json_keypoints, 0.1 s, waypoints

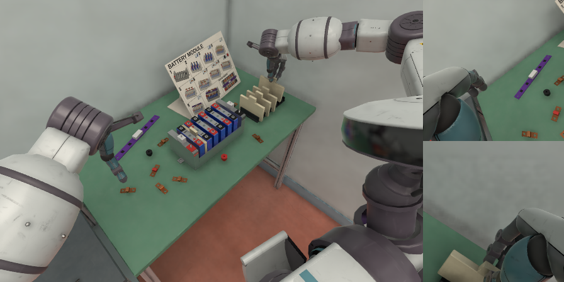R 850 -431 154, -1 0 -100, 27 -96 0, 7, tips 22 45 153, 34 73 154, 9 72 155. L 600 381 329, 1 0 -100, -99 -15 -1, 119, tips 21 36 139, 30 -151 139, 6 -151 140. Base. Camera 101 331 850, 58 -32 -75, -50 -87 -2
{"right": {"points": [850.6, -431.1, 274.4, 846.4, -418.0, 154.4, 853.5, -443.8, 154.3], "thumb": [21.9, 45.0, 153.4], "index": [33.9, 72.6, 154.5], "middle": [9.0, 71.8, 154.9]}, "left": {"points": [598.7, 380.6, 449.2, 530.9, 370.3, 328.7, 668.3, 391.0, 329.8], "thumb": [21.2, 36.0, 139.0], "index": [30.2, -151.1, 139.1], "middle": [5.9, -151.1, 140.0]}, "base": [0.0, 0.0, 0.000]}

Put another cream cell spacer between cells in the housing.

{"right": {"points": [851.2, -430.2, 275.5, 847.5, -420.3, 155.6, 852.8, -439.6, 155.5], "thumb": [23.5, 61.3, 148.3], "index": [32.8, 65.9, 152.4], "middle": [8.1, 63.5, 151.3]}, "left": {"points": [599.4, 379.6, 449.0, 531.2, 369.8, 328.6, 668.6, 390.7, 329.3], "middle": [6.0, -151.3, 139.3]}, "base": [-0.4, 0.5, 0.001]}
